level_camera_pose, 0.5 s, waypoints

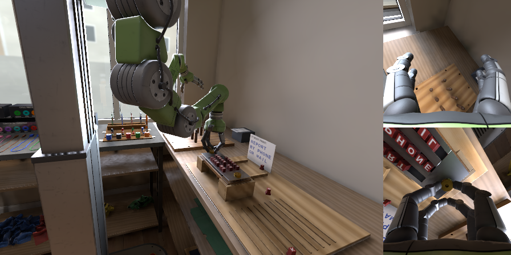R 118 322 781, 0 100 0, -93 0 35, 18, tips 19 -17 146, 18 17 146, -18 5 142, -18 -6 142. L 7 74 1281, 36 62 70, 93 -26 -25, 126, tips 18 74 147, 18 -74 147, -18 -74 147, -18 74 147. Base. Camera 425, 1 27 96, 100 -5 0
R529581445500600500407500535018t500500500i500500500m500500500r500500500 L502518570536562570593474475126t500500500i500500500m500500500r500500500 B500500500

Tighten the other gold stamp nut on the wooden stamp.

R532580441500600500491500600003t500518492i500474488m500488493r500512493
